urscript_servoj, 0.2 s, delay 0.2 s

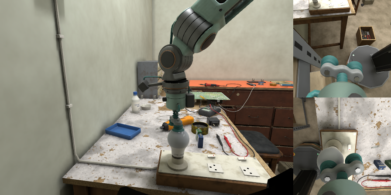R joints 147 21 -8 104 18 -39 134, 503 -433 141, -3 -3 -100, 27 -96 2, 40. L joints 138 36 49 123 13 -35 82, 410 53 237, -16 -66 -74, -93 36 -12, 40. Torso joints 566. Camera 502 14 335, 18 -96 -23, -98 -18 -1
servoj([2.5594, 0.3616, -0.1474, 1.8095, 0.3192, -0.6797, 2.3427]) # right
rq_move(0) # right
servoj([2.4095, 0.6340, 0.8568, 2.1487, 0.2336, -0.6161, 1.4314]) # left
rq_move(0) # left
set_torso([0.566])

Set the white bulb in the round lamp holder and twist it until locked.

servoj([2.5947, 0.3288, -0.1506, 1.8369, 0.3320, -0.6633, 2.3292]) # right
servoj([2.4114, 0.6372, 0.8556, 2.1524, 0.2342, -0.6145, 1.4307]) # left
